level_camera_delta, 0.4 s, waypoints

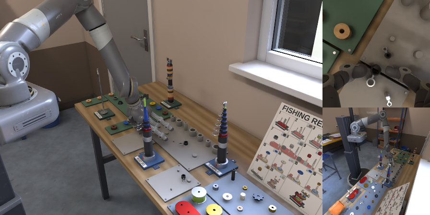R -105 749 1210, 21 94 28, 86 -4 -51, 34, tips 0 -29 158, 30 125 157, 0 28 160, -30 124 157. Base. Camera 763, -2 46 89, 100 4 0

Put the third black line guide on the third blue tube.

R500509499500499500487t500506500i500500501m500492500r500500500 B500500499
